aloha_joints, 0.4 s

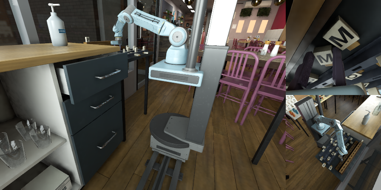R joints 0 66 -46 62 -109 -88 22, 675 -203 818, -8 7 -99, -63 -77 -1, 37. Torso joints 453. Base. Camera -127 988 982, 37 -83 -42, -91 -42 3
[-0.003, 1.156, -0.799, 1.077, -1.902, -1.545, 0.392, 0.51, 0.453, 0.000, 0.000, 0.000]

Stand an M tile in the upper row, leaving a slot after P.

[-0.004, 1.161, -0.798, 1.076, -1.901, -1.540, 0.392, 0.35, 0.453, 0.000, 0.000, 0.000]
